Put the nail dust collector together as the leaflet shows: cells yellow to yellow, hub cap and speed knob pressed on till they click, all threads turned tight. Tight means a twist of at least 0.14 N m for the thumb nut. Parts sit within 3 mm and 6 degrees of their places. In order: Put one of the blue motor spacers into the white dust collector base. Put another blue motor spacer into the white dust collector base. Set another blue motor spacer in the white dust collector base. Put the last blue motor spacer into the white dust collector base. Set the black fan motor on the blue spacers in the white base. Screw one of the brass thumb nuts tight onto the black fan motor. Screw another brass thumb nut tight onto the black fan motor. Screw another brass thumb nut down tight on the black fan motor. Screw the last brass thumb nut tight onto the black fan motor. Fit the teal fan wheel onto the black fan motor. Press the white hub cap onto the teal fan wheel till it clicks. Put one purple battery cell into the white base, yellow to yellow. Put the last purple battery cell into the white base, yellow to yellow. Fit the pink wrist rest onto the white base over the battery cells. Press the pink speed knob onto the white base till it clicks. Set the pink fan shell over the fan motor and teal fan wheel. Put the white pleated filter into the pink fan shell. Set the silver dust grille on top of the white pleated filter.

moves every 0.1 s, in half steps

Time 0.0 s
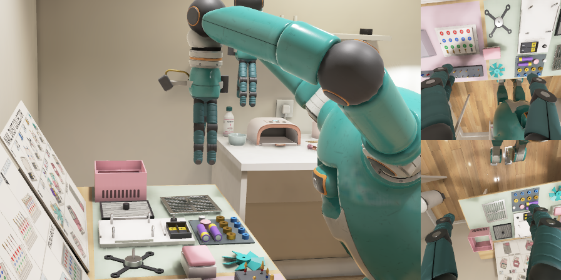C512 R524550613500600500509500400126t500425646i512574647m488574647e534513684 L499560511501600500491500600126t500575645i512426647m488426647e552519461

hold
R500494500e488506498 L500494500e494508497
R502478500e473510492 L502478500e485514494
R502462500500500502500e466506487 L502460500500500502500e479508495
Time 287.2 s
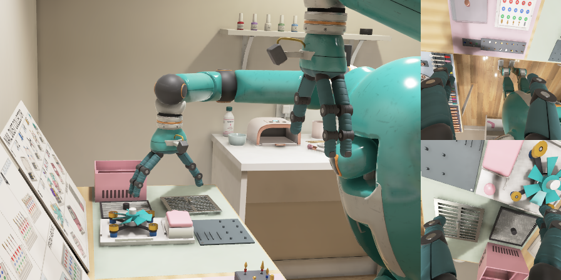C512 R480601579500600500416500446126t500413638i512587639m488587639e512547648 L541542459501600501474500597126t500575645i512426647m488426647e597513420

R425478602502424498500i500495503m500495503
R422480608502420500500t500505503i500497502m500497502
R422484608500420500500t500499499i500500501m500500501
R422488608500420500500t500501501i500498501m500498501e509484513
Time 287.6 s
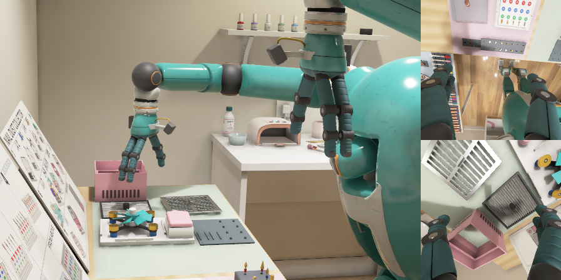C512 R461597604500600500464500407126t500418641i512583641m488583642e516543655 L541542459501600501474500597126t500575645i512426647m488426647e597513420

R425494602502424500500t500510504i500491504m500491504e500488500
R436498587502432500500t500499500i500498501m500498501e495494492
R451502568502446502500t500504502i500495503m500495503
R465504545502464502500t500495498i500503499m500503499
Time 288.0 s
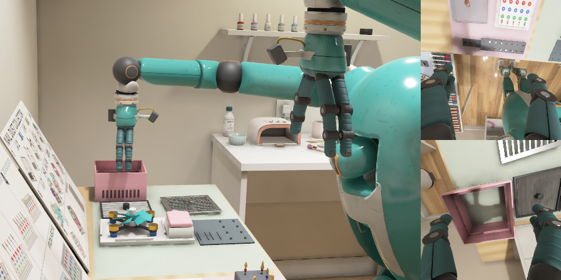C512 R447596623500600500512500401126t500420642i512578644m488578644e515541654 L541542459501600501474500597126t500575645i512426647m488426647e597513420

R480506526502480500500
hold
R498500502500498502500m500502499
hold
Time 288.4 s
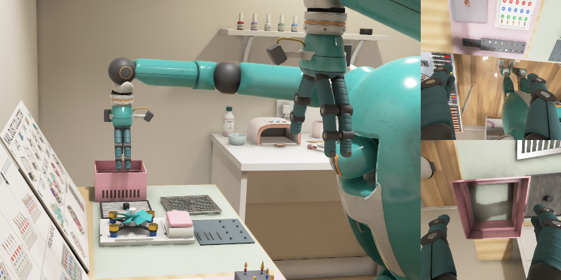C512 R445597626500600500521500402126t500418641i512580643m488580643e515542653 L541542459501600501474500597126t500575645i512426647m488426647e597513420

hold
hold
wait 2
R498502496
R495506492
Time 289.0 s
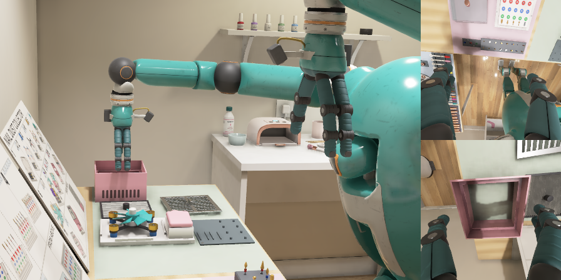C512 R444597626500600500521500402126t500417641i512580643m488581643e515542653 L541542459501600501474500597126t500575645i512426647m488426647e597513420

R496508494
R498510498
R500514500
R500518500
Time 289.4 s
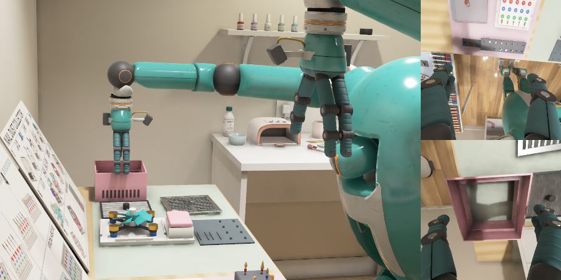C512 R444600625500600500521500402126t500417641i512580643m488581643e514543652 L541542459501600501474500597126t500575645i512426647m488426647e597513420

R500516498
R500512498
hold
hold
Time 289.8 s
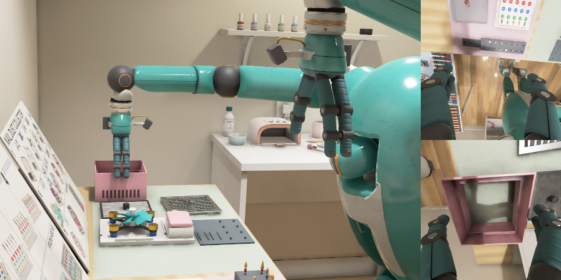C512 R444602625500600500521500402126t500417641i512580643m488581643e514544652 L541542459501600501474500597126t500575645i512426647m488426647e597513420

hold
Rt500510505i500492504m500491504
Rt500514505i500488504m500488504
Rt500512503i500489503m500488503
Rt500501500i500493501
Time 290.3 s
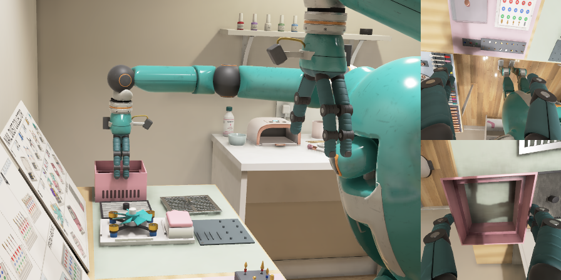C512 R444602625500600500521500402126t500426644i512572646m488572646e514544652 L541542459501600501474500597126t500575645i512426647m488426647e597513420

Rt500498500i500496502m500495502
Rt500506503i500493503m500492503
Rt500514505i500490504m500490504
Ri500491503m500491503
R500496500t500518506i500488502m500487502
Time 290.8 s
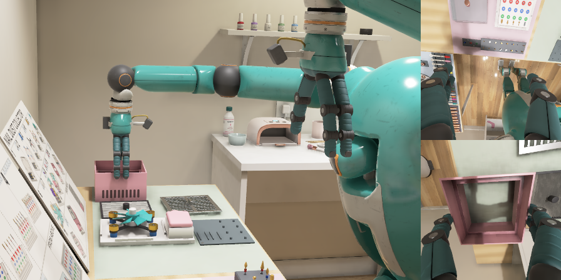C512 R444602625500600500521500402126t500424644i512570647m488570647e514544652 L541542459501600501474500597126t500575645i512426647m488426647e597513420

R500486500
R500468498
R501446492i500488502
R506436475
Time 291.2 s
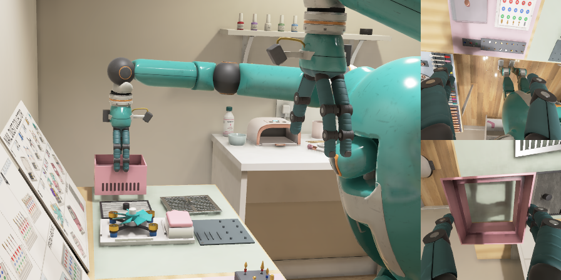C512 R444595625500600500521500402126t500425645i512569646m488569646e514542652 L541542459501600501474500597126t500575645i512426647m488426647e597513420

R513436453
R519452428
R523470406500502500500e484488473
R526486394e481494465
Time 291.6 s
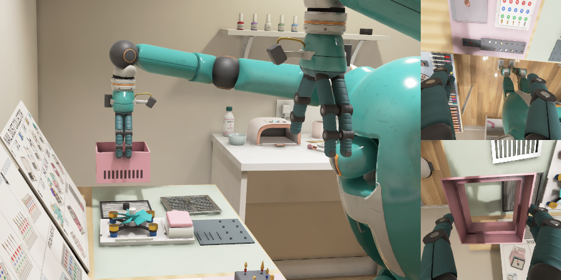C512 R448585610500600500520501402126t500425645i512569646m488569646e512538648 L541542459501600500474500597126t500575645i512426647m488426647e597513420

R528494388e477502456
R528498386e476506450
R530502385e476508444
R528498386500502500500e477504438 L500500500
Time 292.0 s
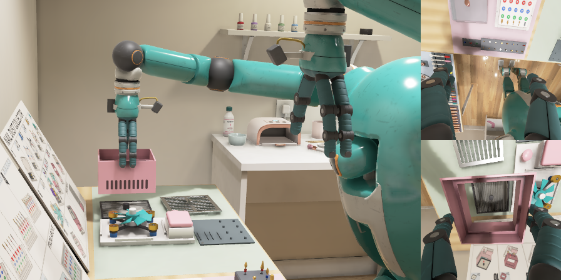C512 R454584586500600501520501402126t500425645i512569646m488569646e507539638 L541542459501600500474500597126t500575645i512426647m488426647e597513420

R528498386e477504430
R528506392e481508431
R525516402e485510435
R520528420498502500500e490514447
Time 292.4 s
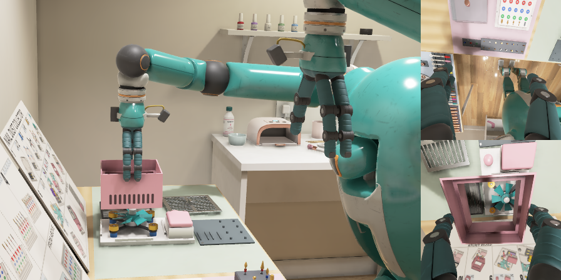C512 R460586562500600501519501402126t500425645i512569646m488569646e503540623 L541542459501600500474500597126t500575645i512426647m488426647e597514420

R514542443
R510544467
R505534486
R500518498
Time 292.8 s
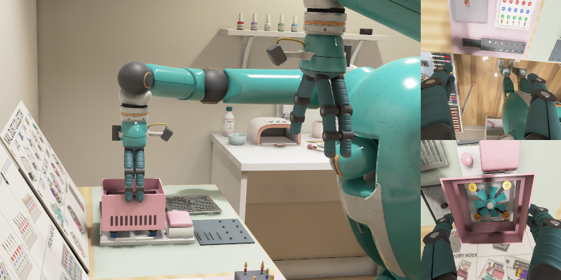C512 R463593554500600501518501402126t500425645i512569646m488569646e502545617 L541542459501600501474500597126t500575645i512426647m488426647e597514420

hold
R500500500
hold
hold
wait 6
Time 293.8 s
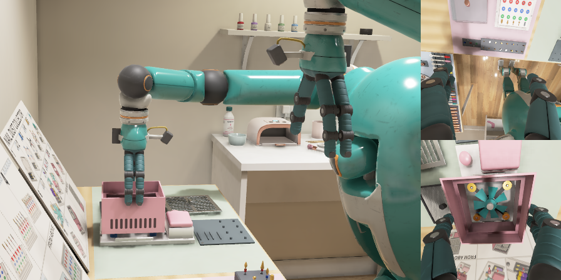C512 R463595554500600500518500402126t500425645i512569646m488569646e502545617 L541542459501600501474500597126t500575645i512426647m488426647e597514420

R504500500502498502500
R504502500504498502500
R502504500
R500508500
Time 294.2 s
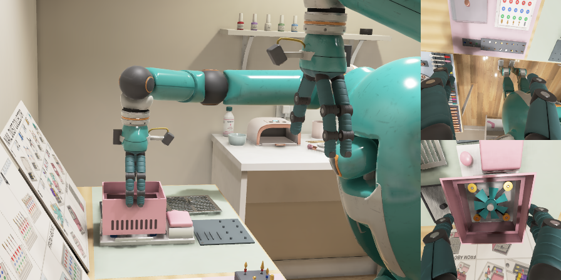C512 R463596554499600502519502402126t500425645i512569646m488569646e502545617 L541542459501600501474500597126t500575645i512426647m488426647e597514420

R500510500
R500510500
R500508500
R502508500
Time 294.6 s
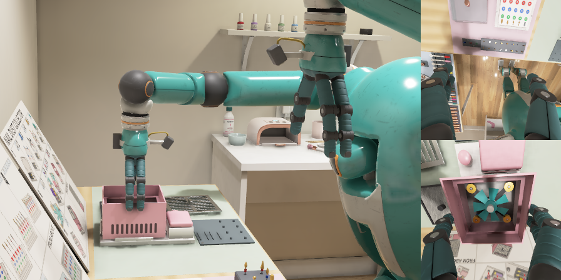C512 R463598554499600502519502402126t500425645i512569646m488569646e502546617 L541542459501600501474500597126t500575645i512426647m488426647e597514420

R502508500
R500510500
R500510500
R500500500
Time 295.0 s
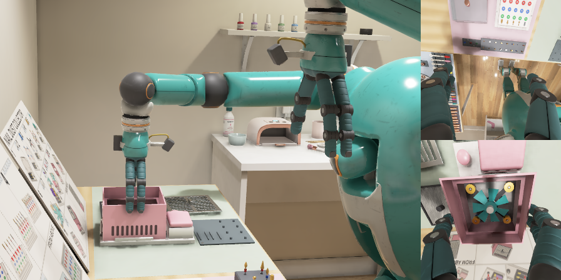C512 R463599554499600502519502402126t500425645i512569646m488569646e502547617 L541542459500600501474500597126t500575645i512426647m488426647e597513420

hold
R500500500
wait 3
Rt500513505i500490503m500490503
Rt500505502i500496501m500496501
Rt500499500i500501500m500501500
Rt500498499i500502500m500502500
Rt500497499i500503500m500503500
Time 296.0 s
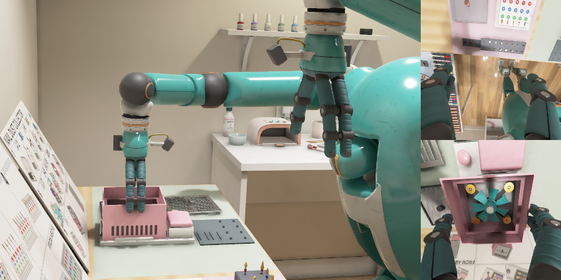C512 R463599554499600502519502402126t500422644i512572646m488572646e502547617 L541542459501600501474500597126t500575645i512426647m488426647e597514420

Rt500496498i500504500m500504500
Rt500494496i500508497m500508497
Rt500498499i500506498m500506498
hold
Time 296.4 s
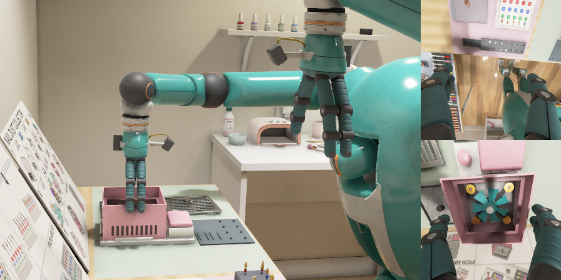C512 R463599554499600502519502402126t500418642i512579644m488579644e502547617 L541542459501600501474500597126t500575645i512426647m488426647e597514420

Rt500502501
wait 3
R500494500
R500488500
R500476500498500500500
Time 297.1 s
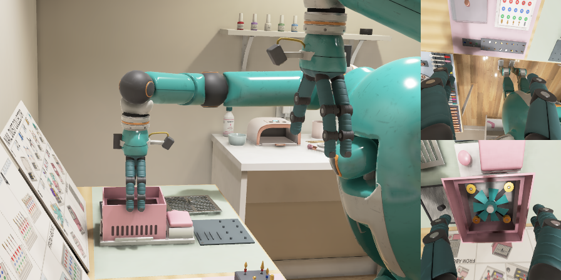C512 R463598554499600502519502402126t500420643i512580644m488580644e502546617 L541542459501600501474500597126t500575645i512426647m488426647e597514420

R500468500496500498500
R500470500
R500480500
hold
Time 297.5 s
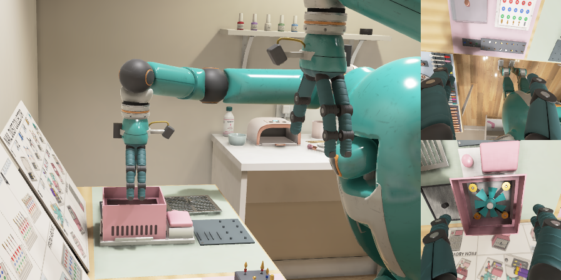C512 R463592554500600500519500402126t500420643i512580644m488580644e502544617 L541542459501600501474500597126t500575645i512426647m488426647e597514420

hold
R500500502
hold
R500500500
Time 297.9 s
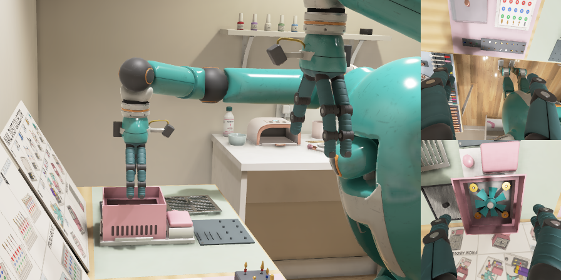C512 R463591554500600500519500402126t500420643i512580644m488580644e502544618 L541542459501600501474500597126t500575645i512426647m488426647e597514420

Ri500499500m500499500
Rt500502501i500497501m500497501
Rt500504502i500496502m500496502
Rt500505503i500496503m500496503
Ri500497502
Rt500502501
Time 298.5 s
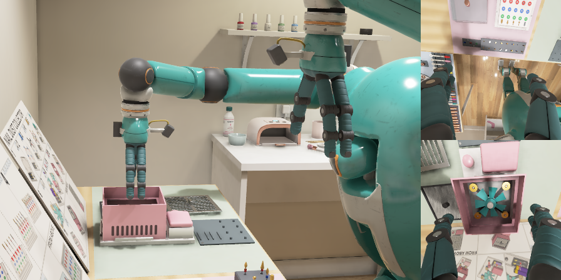C512 R463591554500600500519500402126t500424645i512575646m488576646e502544617 L541542459501600501474500597126t500575645i512426647m488426647e597514420

hold
Rm500499500
Rt500503500i500496500m500496500
R498498506t500512500i500488500m500488500
R497494516t500512500i500488500m500489500
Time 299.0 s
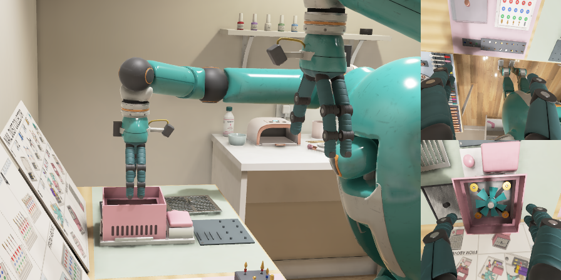C512 R463591555500600500519500402116t500433646i512566647m488566647e502544618 L541542459501600501474500597126t500575645i512426647m488426647e597514420

R492496531t500510500i500489500m500489500
R489498545t500507500i500489500m500490500
R487500561t500506500i500489500m500489500
R483498571t500505500i500489500m500490500
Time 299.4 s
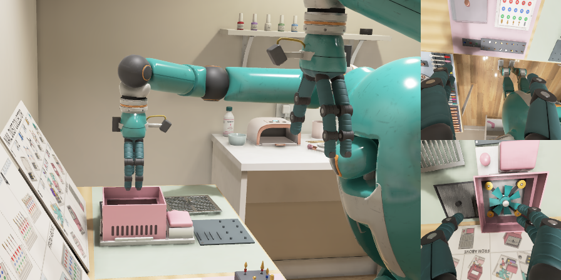C512 R461591564500600500519500402096t500442646i512554647m488555647e503543625 L541542459501600501474500597126t500575645i512426647m488426647e597514420

R484500575t500506499i500489498m500490499
R484500577t500507500i500488494m500489496
R483502573t500508499i500488488m500489491
R485504567t500509499i500487486m500487485e515492543
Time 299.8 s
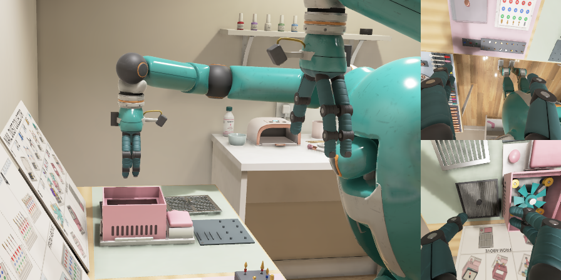C512 R457591582500600500519500402070t500451645i512537638m488539641e506543636 L541542459501600501474500597126t500575645i512426647m488426647e597514420

R488512555t500509496i500489490m500489488
R491520541t500509492i500489495m500489492
R494530525t500509489i500490499m500490498
R497538510t500512487i500494499m500494499
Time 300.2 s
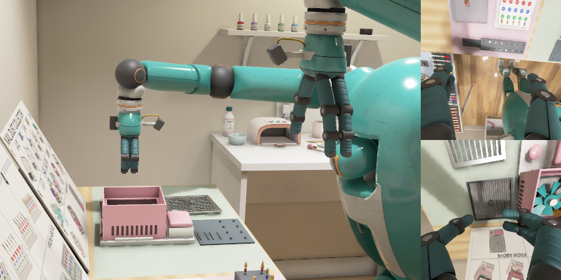C512 R455595589500600500519500402047t500462638i512525631m488527631e508544642 L541542459501600501474500597126t500575645i512426647m488426647e597514420

R498546504t500510492i500495500m500495500
R500548500t500508496i500497500m500495500
R500548500t500506499
R500548498t500505500
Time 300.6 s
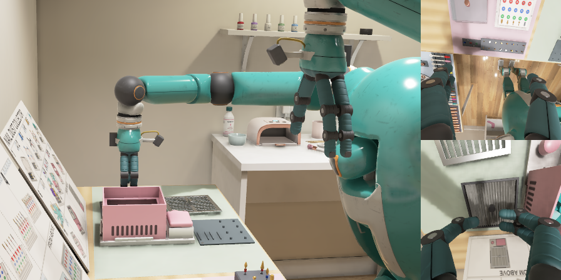C512 R455606590500600500519500402029t500474629i512520631m488520631e509549642 L541542459501600501474500597126t500575645i512426647m488426647e597514420

R500542500m500500499
R500534500t500504499i500498499m500499499
R500524502t500502500i500499500m500499500
R500516500t500502499i500498499m500498500
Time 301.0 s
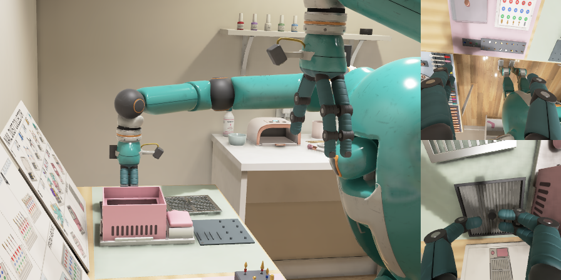C512 R455612590500600500519500402025t500477629i512519630m488519630e509552642 L541542459501600501474500597126t500575645i512426647m488426647e597514420

R500508500t500504499i500497499m500497499
Rt500502500i500501500m500501500
hold
Rm500502501
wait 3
R498502498
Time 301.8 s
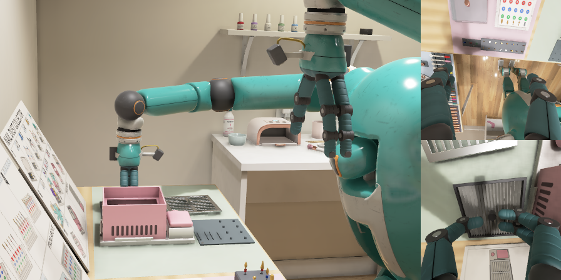C512 R455614590500600500519500402023t500480629i512520630m488520631e509553642 L541542459501600501474500597126t500575645i512426647m488426647e597514420

R494506496
R496508496
R498508498
R500512500
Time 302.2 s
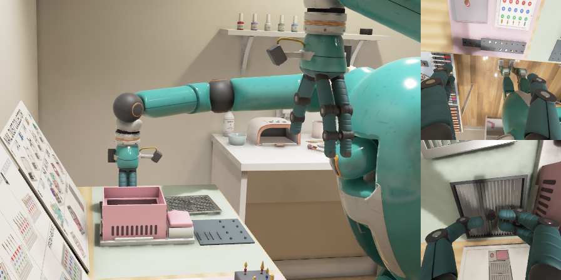C512 R454615589500600500519500402023t500480629i512520630m488520631e509553641 L541542459501600501474500597126t500575645i512426647m488426647e597514420

R500518500
R500516500
R500510500
hold
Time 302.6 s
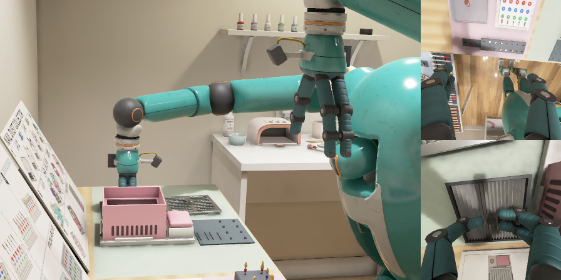C512 R454618589500600500519500402023t500480629i512520630m488520631e509555640 L541542459501600501474500597126t500575645i512426647m488426647e597514420

hold
hold
Rt500505500i500495500m500495500
hold
Rt500505500i500495500m500495500
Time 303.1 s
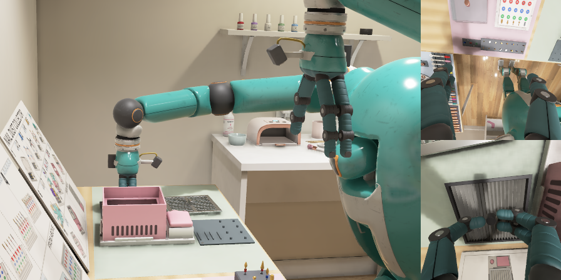C512 R454618589500600500519500402015t500484629i512516630m488516631e509555640 L541542459501600501474500597126t500575645i512426647m488426647e597514420

Rt500503500i500495500m500495500
Rt500503500i500495500m500495500
Ri500495500m500495500
Rt500501500i500495500m500495500
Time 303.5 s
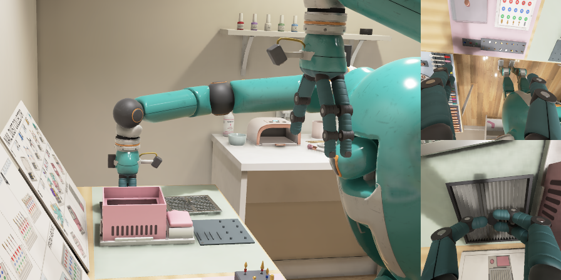C512 R454618589500600500519500402008t500486630i512511631m488511631e509555640 L541542459501600501474500597126t500575645i512426647m488426647e597514420

Rt500498500i500495500m500500499
Rt500501498i500499499m500498498
Rt500505497i500498498m500497498
Rt500507497m500496498
hold
R500496500i500497498m500495498
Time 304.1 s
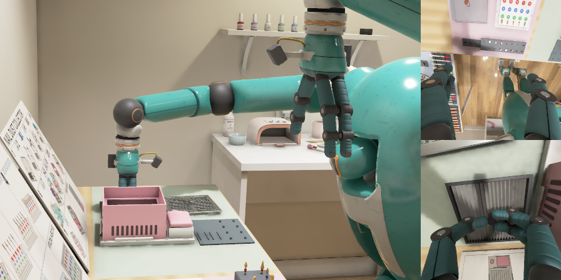C512 R454618589500600500519500402007t500487629i512510630m488511631e509555641 L541542459501600501474500597126t500575645i512426647m488426647e597514420

R500486500i500496498
R500468500
R500446500e498468504
R500430500
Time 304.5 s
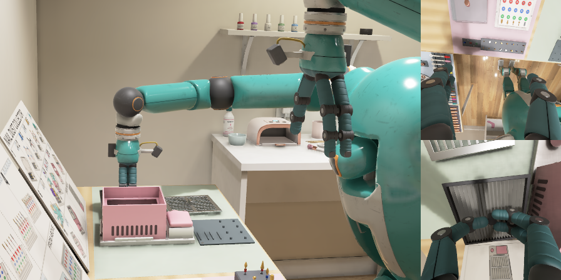C512 R454611589500600500519500402006t500487629i512510631m488511631e509551641 L541542459501600501474500597126t500575645i512426647m488426647e597514420

R500418498
R502424498
R502440496
R502462480
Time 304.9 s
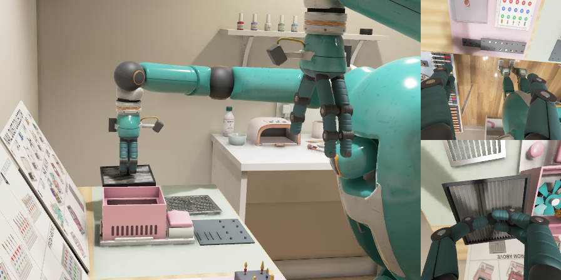C512 R454596589499600500519500402006t500487629i512510631m488511631e508544641 L541542459501600501474500597126t500575645i512426647m488426647e597514420

R505480456500502500500
R513494427500504500500
R516500398500504500500
R520500386500504500500e478500421
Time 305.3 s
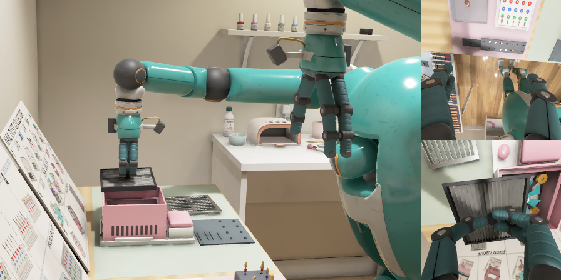C512 R457593571500600500517500401006t500487629i512510631m488511631e505545631 L541542459501600500474500597126t500575645i512426647m488426647e597514420

R518500392500504500500
R514500417
R510502445
R506500471
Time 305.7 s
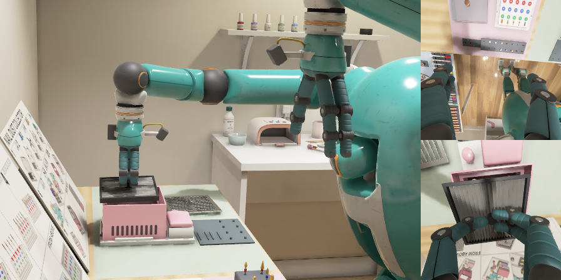C512 R460593556500600500515500401006t500487629i512510631m488511631e502545617 L541542459501600500474500597126t500575645i512426647m488426647e597513420

R501500490
hold
hold
hold
R500500500500502500500
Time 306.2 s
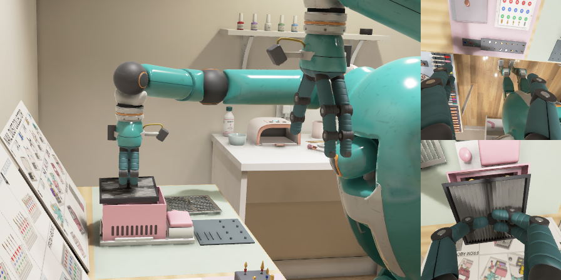C512 R460593554500600500515500401006t500487629i512510631m488511631e502545616 L541542459501600501474500597126t500575645i512426647m488426647e597513420

hold
hold
hold
R504500502496500498500
R508500501494500498500
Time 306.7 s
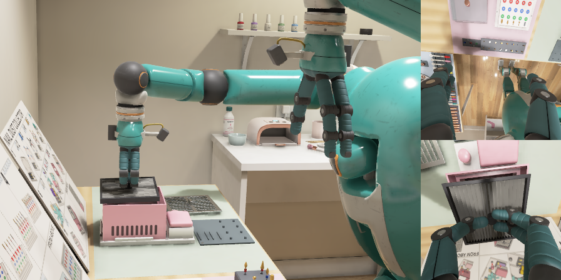C512 R461594554500600498514498401006t500487629i512510631m488511631e502545617 L541542459501600501474500597126t500575645i512426647m488426647e597513420

R510500501492500499500
R510498499492500499500
R508500501494500496500t500504499i500495497m500494497
R508500501494500496500
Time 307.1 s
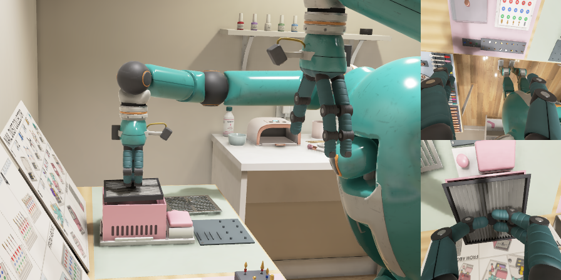C512 R463593554502600494514494401006t500487629i512509630m488511631e502546620 L541542459501600501474500597126t500575645i512426647m488426647e597513420

R506504500
R502508500
R500512500
R500512500
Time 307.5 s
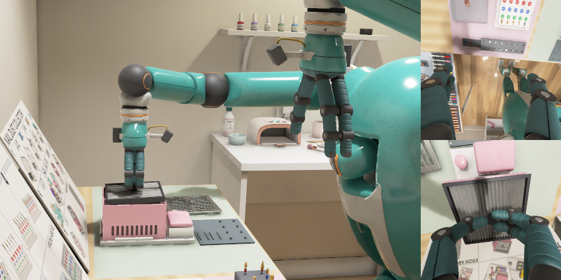C512 R463595554502600492514492401006t500487629i512509630m488511631e503547621 L541542459501600501474500597126t500575645i512426647m488426647e597513420

R500510500
R500500500
Rt500505498i500495497
hold
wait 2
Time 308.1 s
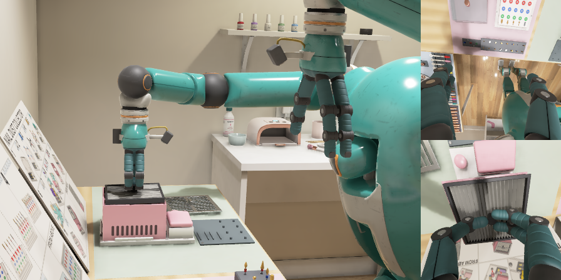C512 R463595554502600492514492401006t500487629i512509630m488511631e503548621 L541542459501600501474500597126t500575645i512426647m488426647e597514420

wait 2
R500498500
R500496500
R502496500500500502500
R506498502502500506500
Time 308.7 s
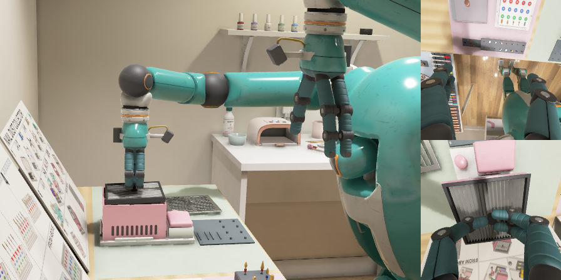C512 R463595554502600492514492401006t500487629i512509630m488511631e503547622 L541542459501600501474500597126t500575645i512426647m488426647e597513420

R506502504504500506500
R502508504
R500510502
R500512500
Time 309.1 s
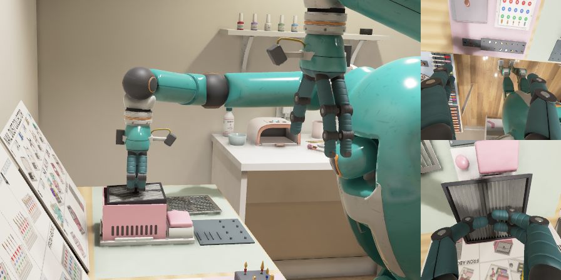C512 R464596555499600494514494401006t500487629i512509630m488511631e503548622 L541542459501600501474500597126t500575645i512426647m488426647e597513420

R500512498
R500512500
R500512500
R500512500
